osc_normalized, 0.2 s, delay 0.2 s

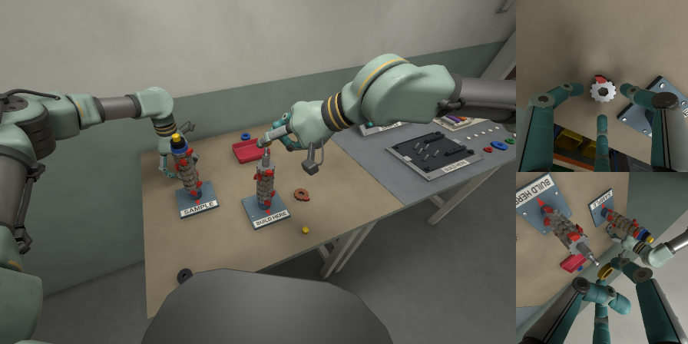R 486 29 263, 31 67 -67, 28 61 74, 35, tips 0 28 102, 22 11 152, -22 11 152. L 589 344 44, 0 0 -100, 10 -100 0, 61, tips 0 39 147, 34 -19 147, -33 -19 146. Base. Head 7 45. Camera 107 12 550, 70 9 -71, 13 -99 0

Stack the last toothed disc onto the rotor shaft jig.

[0.000, -0.011, -0.020, 0.014, -0.011, 0.000, 0.71, 0.000, 0.000, 0.000, 0.000, 0.000, 0.000, 0.000, 0.000, 0.000, -0.002, -0.002, -0.025, 0.000, 0.000, 0.000, 0.13, 0.000, 0.000, 0.000, 0.000, 0.000, 0.000, 0.000, 0.000, 0.000, 0.000, 0.000, 0.000, 0.000, 0.000]
